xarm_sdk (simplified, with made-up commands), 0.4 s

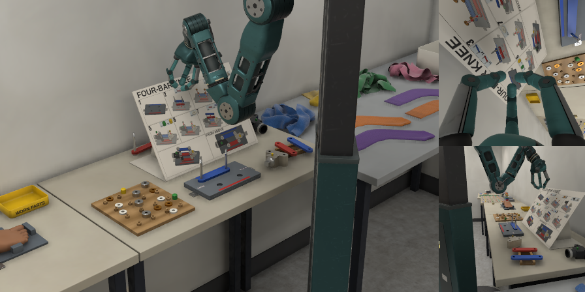R 359 -251 276, 32 -8 -94, 13 99 -4, 17, tips 0 -21 151, 13 7 151, -13 8 151. Base. Camera 31 1843 1052, 9 -90 -42, -100 -9 -1
arm.set_servo_cartesian([359.4, -251.4, 276.0, -177.5, 19.1, 173.4])
arm.set_gripper_position(101)
arm.move_thumb(0.0, -21.1, 151.1)
arm.move_index(12.9, 7.5, 150.8)
arm.move_middle(-13.1, 7.6, 150.9)
base.move(0.0, 0.0, 0.0)

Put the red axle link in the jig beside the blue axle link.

arm.set_servo_cartesian([396.5, -287.3, 307.1, -179.8, 19.3, 174.4])
arm.set_gripper_position(128)
arm.move_thumb(0.0, -19.1, 152.0)
arm.move_index(16.7, 9.2, 152.0)
arm.move_middle(-17.0, 9.4, 152.1)
